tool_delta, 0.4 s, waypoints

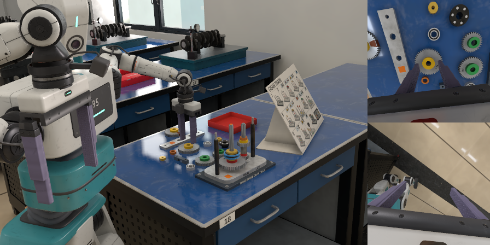R -220 333 675, 0 100 0, -34 0 -94, 128. L -24 681 1666, 0 100 0, 67 0 -74, 54. Base. Camera 731, -2 34 94, 100 6 0

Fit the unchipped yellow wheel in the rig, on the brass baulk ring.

R500500500 L500499524500500500497 B500500500
